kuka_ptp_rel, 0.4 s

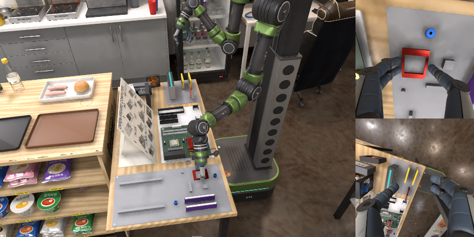R joints 27 -2 142 32 -109 148, 392 -316 294, 0 0 -100, -91 -41 0, 65, tips 0 -42 145, 12 40 146, -12 40 146. L joints 34 5 84 -35 -68 -117, 424 526 21, 0 0 -100, -1 100 0, 55, tips 0 36 145, 12 -36 147, -12 -36 147. Torso joints 717. Base. Camera 577 1327 1068, -6 -75 -65, -99 11 -4

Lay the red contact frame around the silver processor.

R: PTP_REL {A1 -0.06, A2 0.01, A3 -0.01, A4 -0.04, A5 0.01, A6 0.03}
R: GRIP(65.4)
L: PTP_REL {A1 0.01, A2 0.04, A3 -0.06, A4 0.00, A5 0.02, A6 0.00}
L: GRIP(22.3)
L: SET_thumb({thumb_x 0.0, thumb_y -9.5, thumb_z -1.8})
L: SET_index({index_x 0.0, index_y 7.5, index_z -0.9})
L: SET_middle({middle_x 0.0, middle_y 7.5, middle_z -0.8})
